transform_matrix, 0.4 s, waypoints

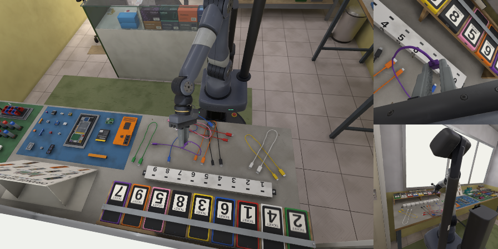R 543 -115 194, 68 5 -74, 64 -54 55, 15. Base. Camera 898 9 908, -52 -15 -84, -15 99 -8
matrix: 0.372 0.637 0.675 0.543 0.840 -0.541 0.047 -0.115 0.395 0.549 -0.736 0.194; gripper: 0.015
base: 0.000 0.000 0.000

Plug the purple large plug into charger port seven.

matrix: 0.680 0.215 0.701 0.582 0.286 -0.958 0.016 -0.130 0.675 0.189 -0.713 0.166; gripper: 0.000
